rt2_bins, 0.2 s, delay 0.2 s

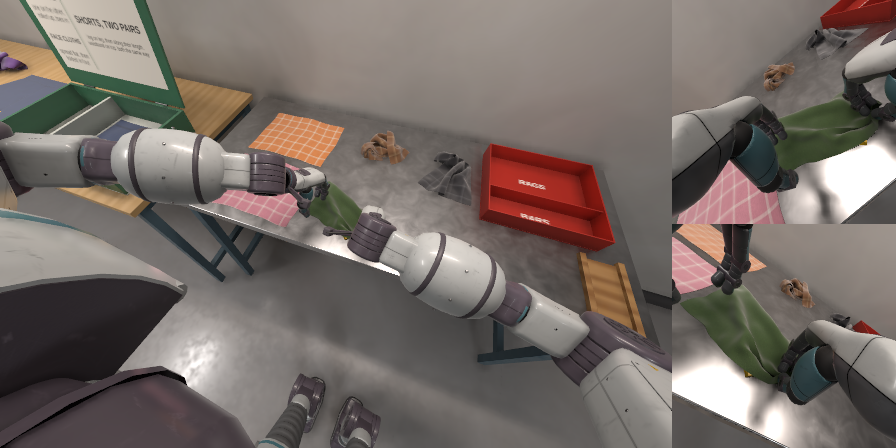R 533 94 20, 4 1 -100, 100 8 4, 2, tips 23 54 147, 30 74 151, 6 78 151. L 546 279 73, 2 0 -100, -99 13 -2, 60, tips 22 -18 153, 30 -98 155, 6 -98 154. Base. Head 24 57. Camera 156 28 671, 49 22 -84, 41 -91 0

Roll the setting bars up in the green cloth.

0 128 128 128 128 128 128 255 128 127 130 128 128 128 128 127 128 130 129 131 128 128 124 127 128 128 128 128 128 128 128 128 128 128 128 128 128 128
